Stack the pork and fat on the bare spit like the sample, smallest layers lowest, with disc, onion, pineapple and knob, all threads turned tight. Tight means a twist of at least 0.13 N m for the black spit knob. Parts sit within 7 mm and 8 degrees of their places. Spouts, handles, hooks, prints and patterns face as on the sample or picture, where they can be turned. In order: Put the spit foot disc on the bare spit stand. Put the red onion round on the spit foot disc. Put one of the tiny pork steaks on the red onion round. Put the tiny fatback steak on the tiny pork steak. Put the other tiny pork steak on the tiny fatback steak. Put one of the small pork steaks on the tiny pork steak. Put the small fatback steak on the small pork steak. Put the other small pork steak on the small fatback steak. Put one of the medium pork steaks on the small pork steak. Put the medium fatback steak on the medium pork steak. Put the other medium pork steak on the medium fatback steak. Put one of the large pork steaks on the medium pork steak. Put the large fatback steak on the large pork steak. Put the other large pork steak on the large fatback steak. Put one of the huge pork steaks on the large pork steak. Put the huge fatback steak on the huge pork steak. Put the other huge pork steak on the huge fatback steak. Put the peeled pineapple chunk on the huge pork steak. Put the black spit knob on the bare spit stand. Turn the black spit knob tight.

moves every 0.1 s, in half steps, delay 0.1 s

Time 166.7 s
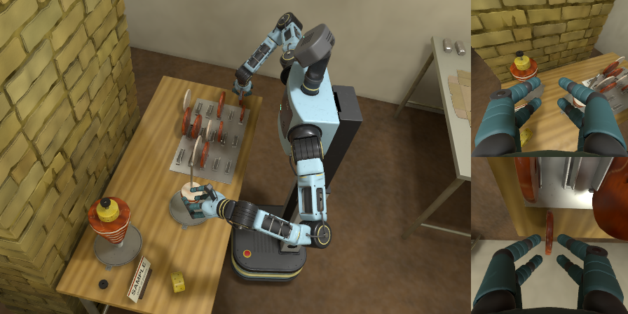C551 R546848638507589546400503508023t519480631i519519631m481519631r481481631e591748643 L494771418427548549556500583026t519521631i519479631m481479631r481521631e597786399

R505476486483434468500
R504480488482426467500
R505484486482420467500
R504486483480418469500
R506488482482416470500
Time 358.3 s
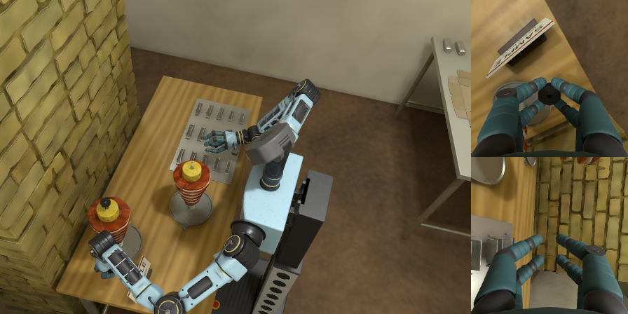C551 R504836531403518482482402497019t519482631i519518631m481518631r481483631e604766549 L428849389499600500434499425006t519510630i519488630m481487630r481514630e485810340

L598416552501422496500e496450475
L597416557501416496500i500515494r500484493e488446486
L594416561501412496500e480442498
L589416568502410497500e473442510
L586414573502408497500e467438523
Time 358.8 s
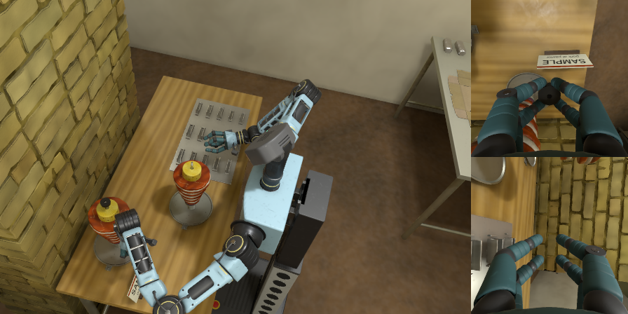C551 R504836531403518482482402497019t519482631i519518631m481518631r481483631e604766549 L446833401499600500483500401005t519510630i519488630m481487630r481514630e484801337

L581416579502408497500e461436538
L578416584501408498500e457430550
L574418589501410498500e455420564
L569420593501410498500e462408571
L567422596502410497500e470396577
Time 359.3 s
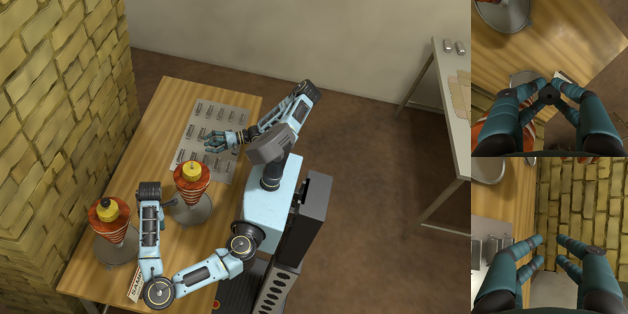C551 R504836531403518482482402497019t519482631i519518631m481518631r481483631e604766549 L462815418499600500548500412005t519510630i519488630m481487630r481514630e476786345

L564424599502408497500e477400584
L563424601501408498500e485408594
L559428603501408498500e497406598
L556432604503408500500e506414602
L554436604503408500500e514422601
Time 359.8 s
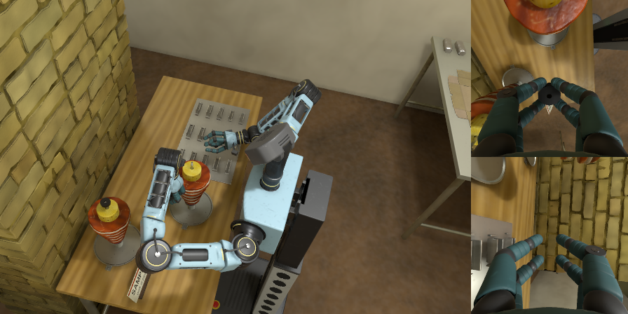C551 R504836531403518482482402497019t519482631i519518631m481518631r481483631e604766549 L475800440500600499592500462005t519510630i519488630m481487630r481514630e471766364

L552444600503408500500
L547452597503410500500
L542464589503410500500
L537474583503410500500
L532486572503410500500
